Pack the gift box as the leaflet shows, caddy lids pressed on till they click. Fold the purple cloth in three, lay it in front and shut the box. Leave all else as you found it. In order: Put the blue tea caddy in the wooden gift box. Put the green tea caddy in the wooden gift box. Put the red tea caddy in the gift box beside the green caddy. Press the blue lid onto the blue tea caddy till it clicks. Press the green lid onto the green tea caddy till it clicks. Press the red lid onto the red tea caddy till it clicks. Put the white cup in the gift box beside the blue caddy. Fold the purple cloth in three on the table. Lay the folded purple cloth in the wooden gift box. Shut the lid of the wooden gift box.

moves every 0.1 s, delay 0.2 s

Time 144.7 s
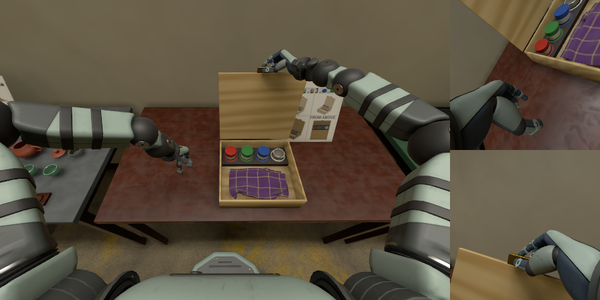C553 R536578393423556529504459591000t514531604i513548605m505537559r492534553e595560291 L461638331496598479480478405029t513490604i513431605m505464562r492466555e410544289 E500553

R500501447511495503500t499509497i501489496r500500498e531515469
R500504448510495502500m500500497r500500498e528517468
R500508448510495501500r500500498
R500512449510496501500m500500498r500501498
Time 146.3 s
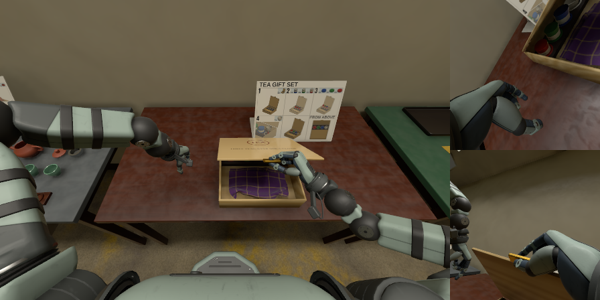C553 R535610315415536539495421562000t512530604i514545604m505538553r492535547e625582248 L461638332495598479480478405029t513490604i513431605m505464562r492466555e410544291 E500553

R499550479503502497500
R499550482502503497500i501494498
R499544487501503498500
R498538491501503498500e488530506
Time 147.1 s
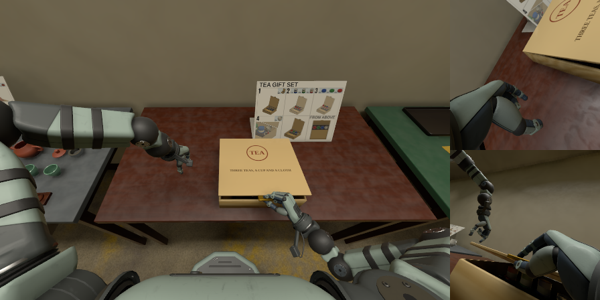C553 R535645301421539548495419558000t511529604i514544604m505538553r492536547e617604257 L461638332495598479480478405029t513490604i513431605m505464562r492466555e410544290 E500553

R499507499e498506497
R499505499500501499500e499504497
R499504500
R499504500
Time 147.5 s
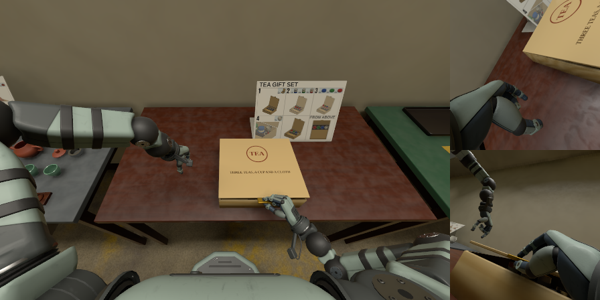C553 R535649301422539549495419558000t511528604i515544604m505538553r492536547e616608255 L461638332495598479480478405029t513490604i513431605m505464562r492466555e410544290 E500553

R499504499t505513497i500496499
R499504499
R499504500499501499500e500503495
R499504500e500503494
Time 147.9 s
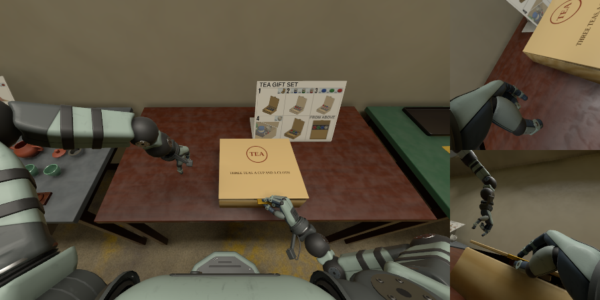C553 R535651301423540549495419558000t511529604i515545604m505538553r492536547e615609255 L461638332495598479480478405029t513490604i513431605m505464562r492466555e410544291 E500553

R499504500e499503498
R499504500t506513496i500494498
hold
hold
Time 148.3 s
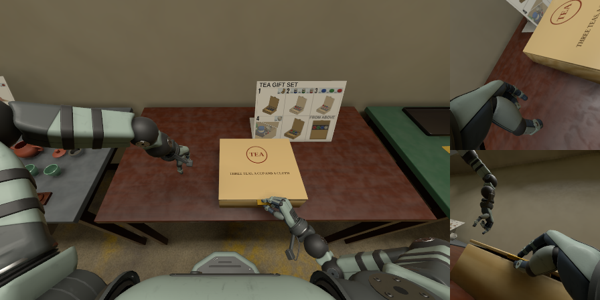C553 R535653301423541550495419558001t511529605i514546605m505538553r492536547e615611254 L461638332495598479480478405029t513490604i513431605m505464562r492466555e410544291 E500553

hold
Rt503507498i500497499
Rt500499500i500499500
Ri500501500
hold
Rt501501500i500502500
Rt501500500i500502500
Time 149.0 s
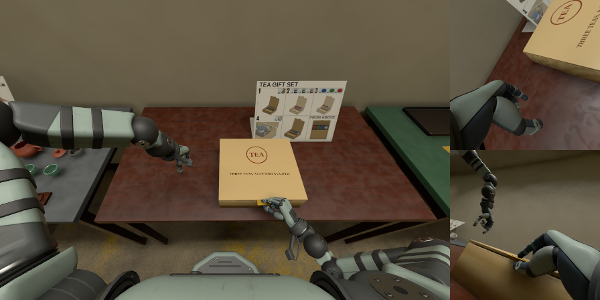C553 R535653301423541550495419559004t511526605i514546605m505538553r492536547e614611254 L461638332495598479480478405029t513490604i513431605m505464562r492466555e410544290 E500553

Rt501496499i499506500
Rt502493499i499510500m500501503r500499504
Rt502490499i499512501m500499506
Rt501490500i499512501m500498507r500499505
Ri500509500m500499504r500499504
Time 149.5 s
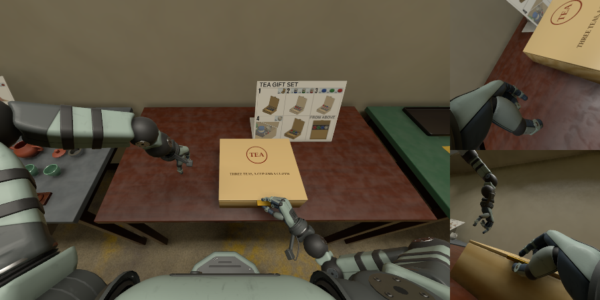C553 R535653301423541549495419559011t511522604i513552605m505538553r492536548e615611254 L461638332495598479480478405029t513490604i513431605m505464562r492466555e410544290 E500553

Rt500497500m500500504r500499504
Rm500500503
hold
hold
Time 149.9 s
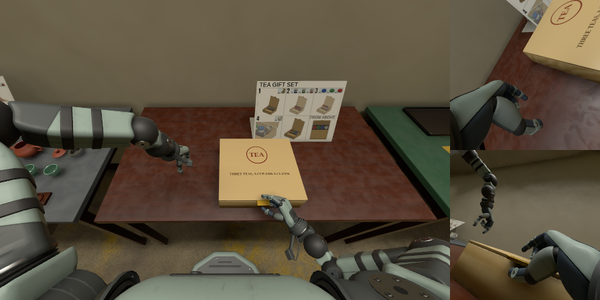C553 R535653301423541549495419559026t512513604i513565605m505537560r492534554e615611254 L461638332495598479480478405029t513490604i513431605m505464562r492466555e410544290 E500553

hold
R506499495
R516497488
R522495484e511488482
R524493482e512486479
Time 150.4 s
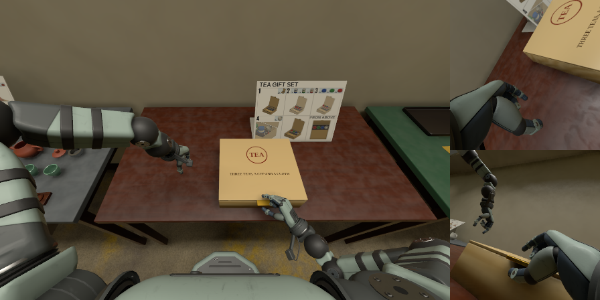C553 R536653300423541549495419559026t512513604i513565605m505537562r492534555e615610253 L461638332495598479480478405029t513490604i513431605m505464562r492466555e410544290 E500553

R526490481
R528485481
R526483482
R522483484
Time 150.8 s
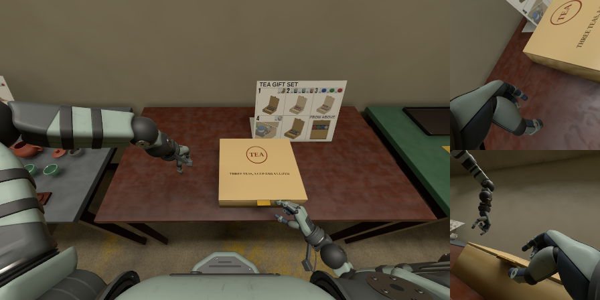C553 R547650293423541550495419559026t512513604i513565605m505537562r492534555e620603245 L461638332495598479480478405029t513490604i513431605m505464562r492466555e410544290 E500553

R516486487
R511490491
R506494495
hold
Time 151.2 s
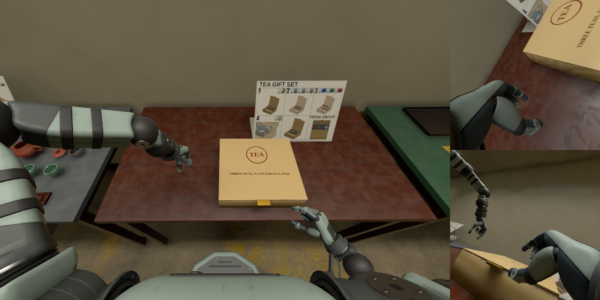C553 R556644287423541549495419559026t512513604i513565605m505537562r492534555e624593239 L461638332495598479480478405029t513490604i513431605m505464562r492466555e410544290 E500553

hold
hold
hold
hold
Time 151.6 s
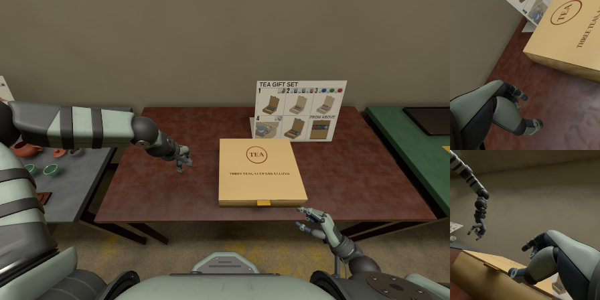C553 R559642285423541549495419559026t512513604i513565605m505537562r492534555e625591238 L461638332495598479480478405029t513490604i513431605m505464562r492466555e410544290 E500553

hold
hold
hold
hold
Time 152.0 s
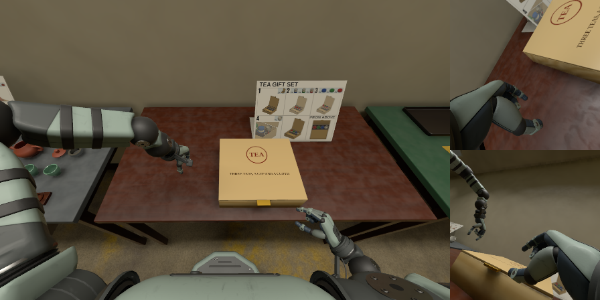C553 R559642285423541550495419559026t512513604i513565605m505537562r492534555e625591238 L461638332495598479480478405029t513490604i513431605m505464562r492466555e410544290 E500553

hold
hold
hold
hold
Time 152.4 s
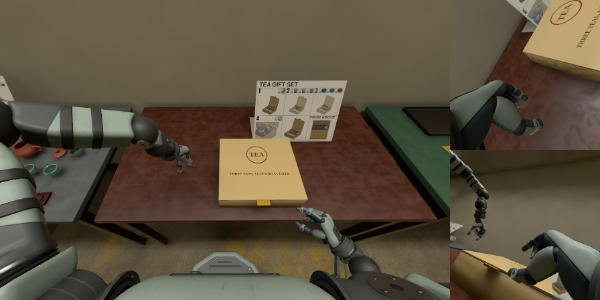C553 R559642285423541550495419559026t512513604i513565605m505537562r492534555e625591238 L461638332495598479480478405029t513490604i513431605m505464562r492466555e410544290 E500553

done
